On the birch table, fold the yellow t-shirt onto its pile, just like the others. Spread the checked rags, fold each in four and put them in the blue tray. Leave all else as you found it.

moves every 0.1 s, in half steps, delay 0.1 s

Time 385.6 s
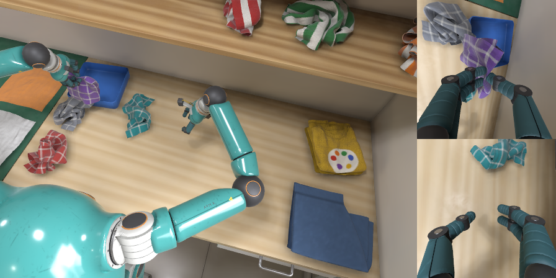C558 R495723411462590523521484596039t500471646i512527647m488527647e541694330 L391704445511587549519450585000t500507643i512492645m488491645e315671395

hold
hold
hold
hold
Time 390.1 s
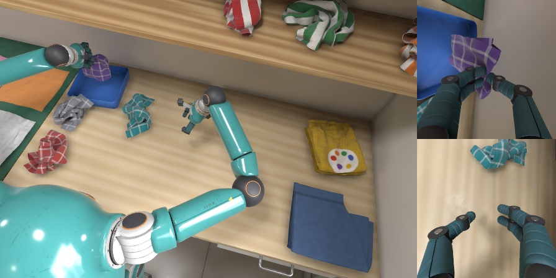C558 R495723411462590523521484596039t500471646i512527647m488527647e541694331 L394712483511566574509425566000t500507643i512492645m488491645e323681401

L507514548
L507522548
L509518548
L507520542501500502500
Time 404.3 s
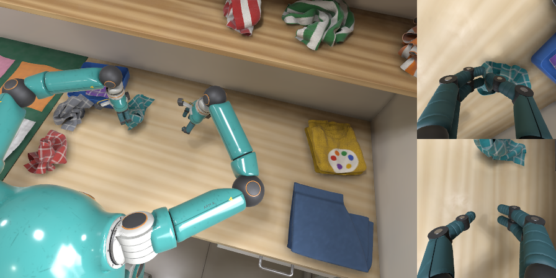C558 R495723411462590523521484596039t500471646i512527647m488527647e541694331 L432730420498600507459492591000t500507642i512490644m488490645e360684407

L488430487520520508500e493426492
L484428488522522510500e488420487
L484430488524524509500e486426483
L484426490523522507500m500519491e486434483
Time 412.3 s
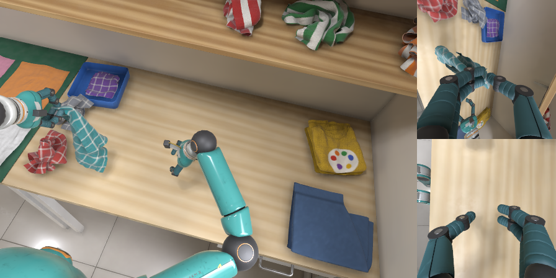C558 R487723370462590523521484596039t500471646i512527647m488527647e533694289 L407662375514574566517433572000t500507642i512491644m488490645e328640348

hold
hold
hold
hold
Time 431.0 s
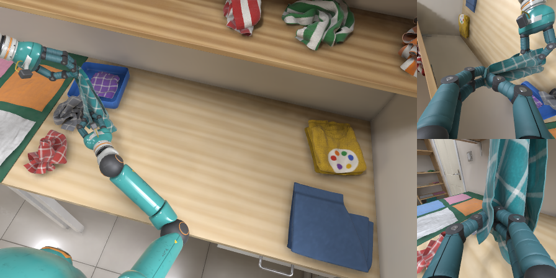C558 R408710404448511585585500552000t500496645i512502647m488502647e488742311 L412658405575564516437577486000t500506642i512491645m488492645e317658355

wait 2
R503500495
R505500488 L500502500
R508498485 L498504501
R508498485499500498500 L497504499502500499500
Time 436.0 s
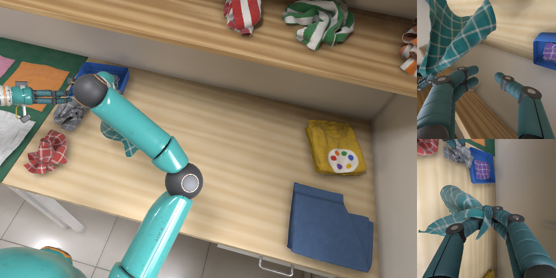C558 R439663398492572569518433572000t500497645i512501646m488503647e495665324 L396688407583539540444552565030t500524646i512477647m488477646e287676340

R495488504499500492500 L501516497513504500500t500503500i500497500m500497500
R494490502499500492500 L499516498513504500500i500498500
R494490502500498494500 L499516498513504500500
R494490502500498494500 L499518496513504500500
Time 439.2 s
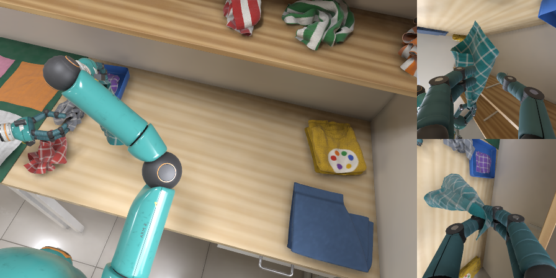C558 R434655399503574567504433574000t500497645i512501646m488503647e483655326 L389708395592513538462500592036t500527646i512474647m488474646e276702327

hold
hold
hold
hold
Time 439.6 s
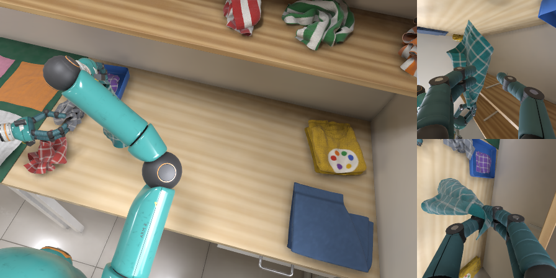C558 R434655399503574567504433574000t500497645i512501646m488503647e483656326 L389708395592513538462500592036t500527646i512474647m488474646e276702327

hold
hold
hold
hold
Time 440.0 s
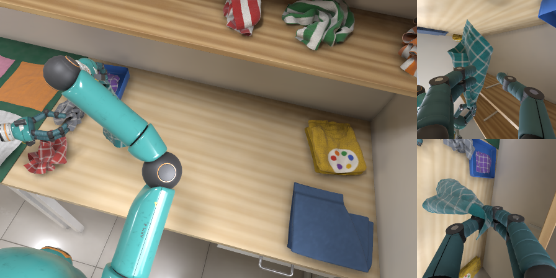C558 R434655399503574567504433574000t500497645i512501646m488503647e483656326 L389708395592513538462500592036t500527646i512474647m488474646e276702327

hold
hold
hold
hold
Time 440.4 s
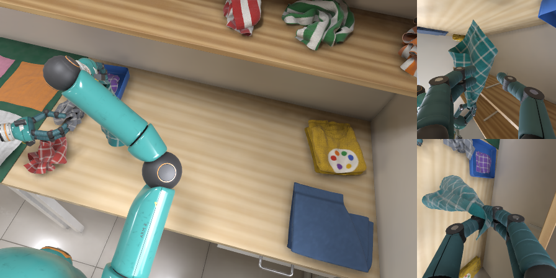C558 R434655399503574567504433574000t500497645i512501646m488503647e483656326 L389708395592513538462500592036t500527646i512474647m488474646e276702327

hold
hold
hold
hold
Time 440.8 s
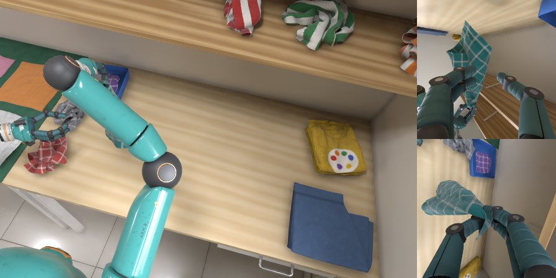C558 R434655399503574567504433574000t500497645i512501646m488503647e483656326 L389708395592513538462500592036t500527646i512474647m488474646e276702327

hold
hold
hold
hold
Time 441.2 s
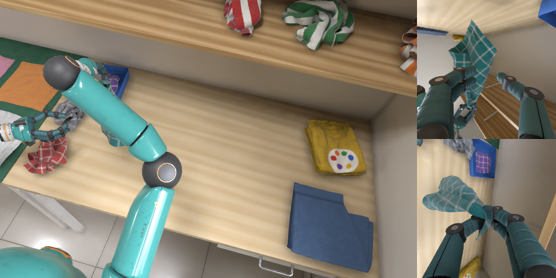C558 R434655399503574567504433574000t500497645i512501646m488503647e483656326 L389708395592513538462500592036t500527646i512474647m488474646e276702327

hold
hold
hold
R498500501500496500500 L504500499
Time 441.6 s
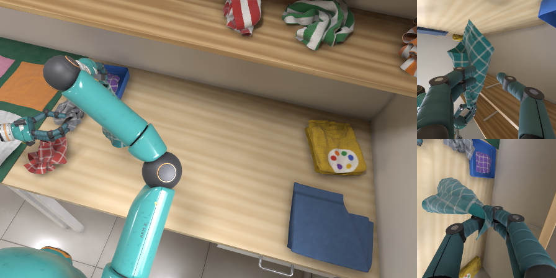C558 R434655399503574567504433574000t500497645i512501646m488503647e483656326 L389708395592513538462500592036t500527646i512474647m488474646e276702327

R497500503500492500500 L506500498500502500500
R496500506500488500500t500528481 L510500497502504499500
R496500506500486500500 L510500499502504499500t500499500i500501500
R494500506502484499500 L512502498500504500500
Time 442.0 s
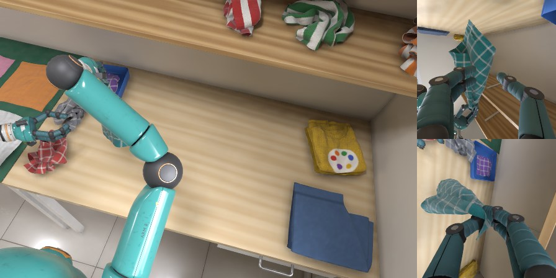C558 R433655400498574567498433574000t500497645i512501646m488503647e484656326 L391708395592513536464500593036t500527646i512474647m488474646e277703328

R492498507502484499500e506500498 L514502498500506500500
R492500507500482500500 L513502496499506498500m500501500
R492500507500480500500 L513500496501506497500t500499500i500501500m500501500
R492500509500480500500 L516502497501506497500
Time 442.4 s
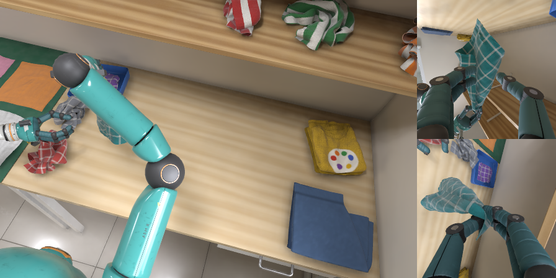C558 R431655402489574566488433573000t500497645i512501646m488503647e485657326 L394709394594512532468500595034t500526646i512475647m488474646e279707330

R492498509500480500500 L516500497500506500500
R490500507500478500500 L515502495500506500500i500501500m500501500
R490500509500478500500 L515502495501506497500t500499500m500499500
R490500509500478500500 L516502497501506497500i500501500m500502500
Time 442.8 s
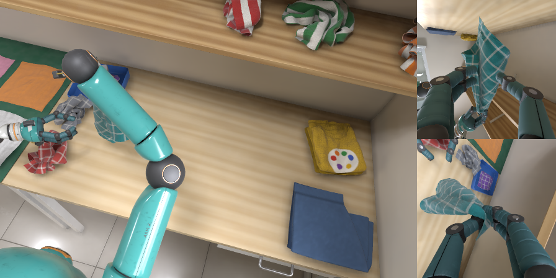C558 R429655403479574564476433570000t500497645i512501646m488503648e485659327 L398709393595511528472500596033t500525646i512476647m488475646e282710332

R492500509500480500500 L516500497m500499500
R492500507501482502500 L514500498500504500500t500496499i500503499m500503500
R494500506501482502500 L513500496499506498500t500499500i500501500m500499500
R494500506500484500500 L511502496499506498500t500497499i500503499m500503499
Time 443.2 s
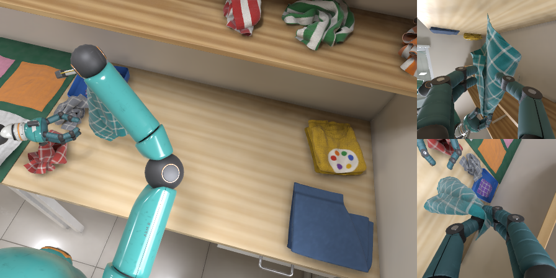C558 R427655405469574560467433566000t500497645i512500646m488503648e484660328 L401709392597510524476500597029t500523645i512477646m488476646e284712334

R494500508500486500500 L510502497t500501500i500500501m500501500
R494498506502488499500 L508500499502502499500
R495500504502490499500 L508500499502504499500
hold
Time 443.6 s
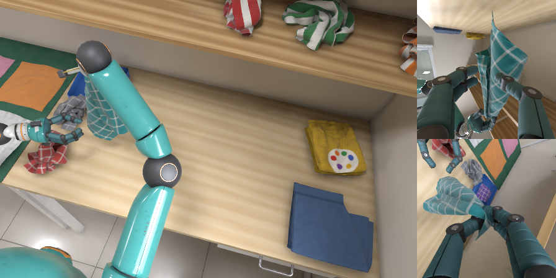C558 R426655406464574557460433562000t500497645i512500646m488503648e483660328 L403709392597509522478499598029t500523645i512477647m488477646e286714335

Li500500499
hold
hold
hold
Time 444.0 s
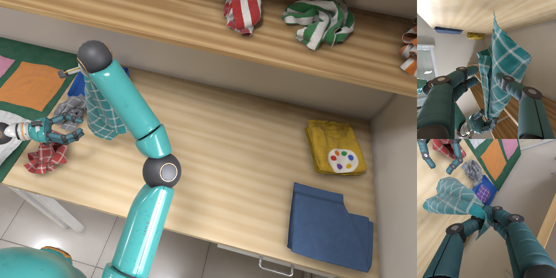C558 R426655406464574557460433562000t500497645i512500646m488503648e483661328 L403709392597509521479499598029t500523645i512478646m488477646e286715336

hold
hold
hold
hold
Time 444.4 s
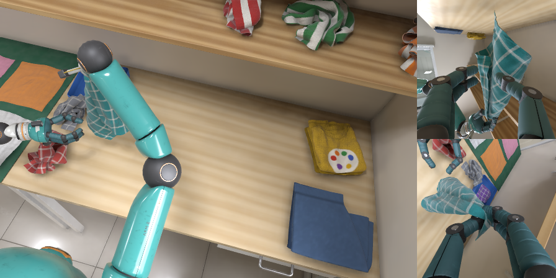C558 R426655406464574557460433562000t500497645i512500646m488503648e483661328 L403709392597509521479499598029t500523645i512477646m488477646e286715336

hold
hold
hold
hold
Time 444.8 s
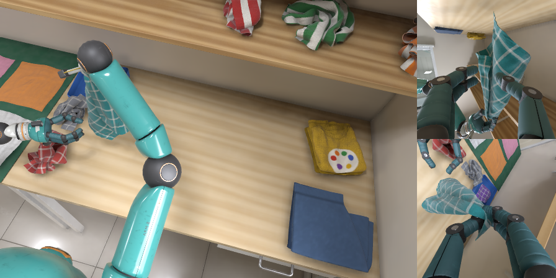C558 R426655406464574557460433562000t500497645i512500646m488503648e483661328 L403709392597509521479499598029t500523645i512477646m488477646e286715336

hold
hold
hold
hold
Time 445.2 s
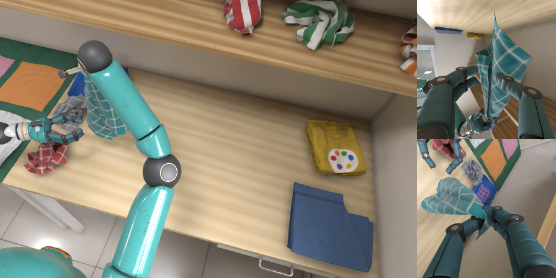C558 R426655406464574557460433562000t500497645i512500646m488503648e483661328 L403709392597509521479499598029t500523645i512477646m488477646e286715336

hold
hold
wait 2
L503508495t500501500i500499500
L506514492t500502500i500498500m500499500
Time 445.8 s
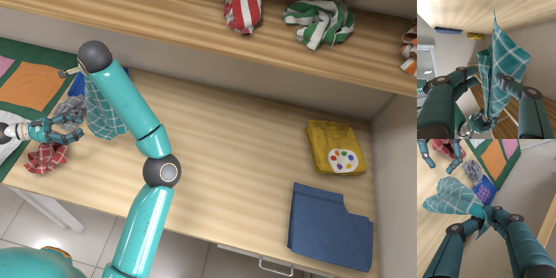C558 R426655406464574557460433562000t500497645i512500646m488503648e483661328 L403709392597509521479499598029t500524645i512477646m488477646e286715335

L508520491
L510524491t500502500i500498500m500498500
L512528490
L514526491t500502500i500498500m500498500
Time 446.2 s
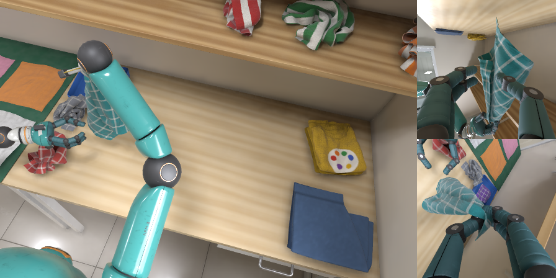C558 R426655406464574557460433562000t500497645i512500646m488503648e483661328 L405714389597509521479499598033t500526645i512475646m488476646e286717335

L518522492m500498500
L521518493m500498500
L523512495t500501500i500499500
L527508498i500499500m500499500
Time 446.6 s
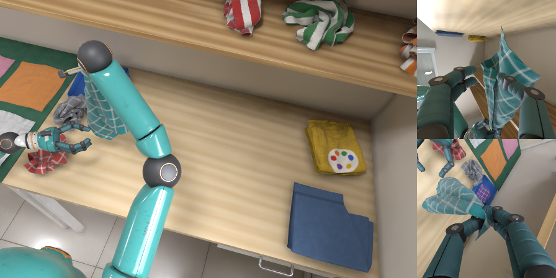C558 R426655406464574557460433562000t500497645i512500646m488503648e483661328 L408718388597509521479499598036t500527645i512474646m488474646e288719336

L528506502
L529504505t500501500i500499500m500499500
L532504509
L533504511
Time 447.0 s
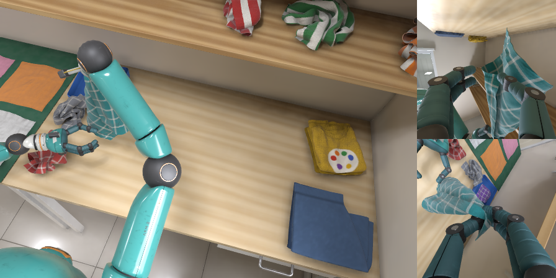C558 R426655406464574557460433562000t500497645i512500646m488503648e483661328 L415720388597509521479499598038t500528645i512473646m488473646e293718341

L531502511
L527500512
L525502511
L520502508
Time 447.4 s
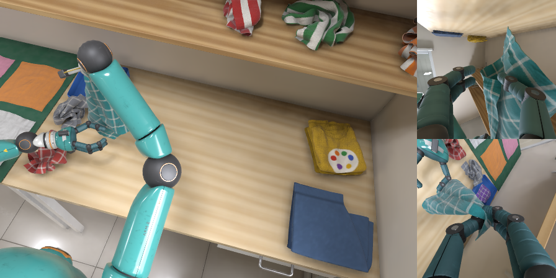C558 R426655406464574557460433562000t500497645i512500646m488503648e483661328 L421720391597509521479499598039t500529645i512473646m488472646e297717345

L510500505
hold
hold
hold
